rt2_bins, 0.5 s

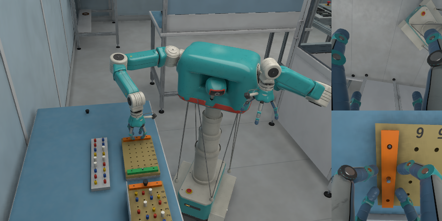R 482 -280 58, 0 0 -100, 98 -17 0, 40, tips 0 -25 123, 29 0 122, 0 28 122, -26 0 123. L 394 273 303, 0 0 -100, 0 -100 0, 126, tips 0 73 123, 73 0 123, 0 -73 123, -73 0 123. Base. Camera 1572 289 1045, -77 -30 -56, -38 92 4

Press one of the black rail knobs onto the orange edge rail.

0 58 96 138 128 128 128 167 128 128 128 126 128 129 128 126 129 128 128 128 128 128 128 128 128 128 0 128 128 128 128 128 128 128 128 128 128 128 128 128 128 128
